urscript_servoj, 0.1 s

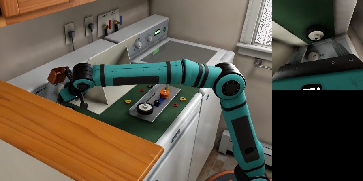R joints -35 19 74 -28 61 52, 840 433 77, 59 -9 -80, 15 99 0, 93. Camera 56 1133 743, 45 -73 -51, -84 -54 3
servoj([-0.6114, 0.3310, 1.2945, -0.4960, 1.0703, 0.9090])
rq_move(40)

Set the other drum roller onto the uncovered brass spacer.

servoj([-0.6062, 0.3376, 1.3199, -0.5023, 1.0401, 0.9212])
